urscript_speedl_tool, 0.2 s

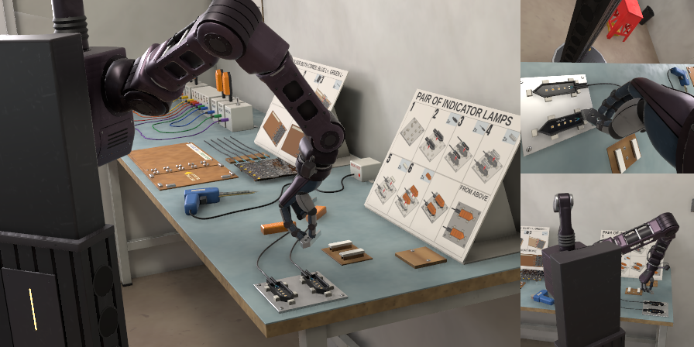R 47 520 1457, 25 96 -11, -82 27 51, 8, tips 11 29 104, 20 49 105, 5 51 104, -9 35 47, -18 35 43. Base. Camera 615, -2 26 96, 100 7 0

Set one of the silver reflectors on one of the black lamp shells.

speedl(in_tool([0.147, 0.035, 0.020, -0.08, 0.12, -1.19]), a=5)
rq_move(255)
set_thumb([0.000, 0.000, 0.000])
set_index([0.000, 0.000, 0.000])
set_middle([0.000, 0.000, 0.000])
set_ring([0.000, 0.000, 0.000])
set_little([0.000, 0.000, 0.000])
set_base([0.000, 0.000, 0.00])
